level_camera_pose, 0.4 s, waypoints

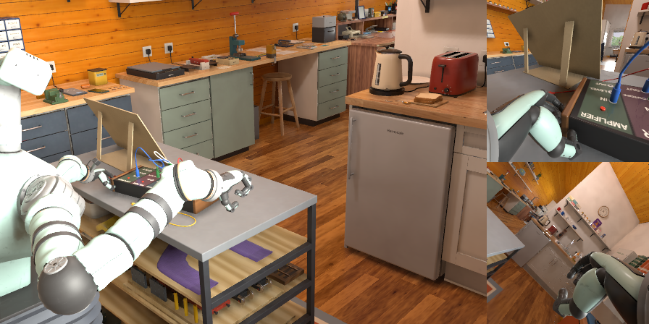R -19 495 1064, 36 87 35, 62 -50 61, 12, tips 14 22 90, 14 56 91, 6 37 62. L -480 726 1726, 70 70 11, 16 0 -99, 18, tips 11 -19 90, 14 -62 91, 5 -37 60. Base. Camera 748, -1 35 94, 100 4 0
R495624516536587535562450561012t500500500i500500500m500500500 L380681682570570511516500401018t500500500i500500500m500500500 B500500500

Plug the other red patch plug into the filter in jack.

R496624516536587535562450560013m499500499 L388682684571570508511500401003t504494499i501508498m500501500
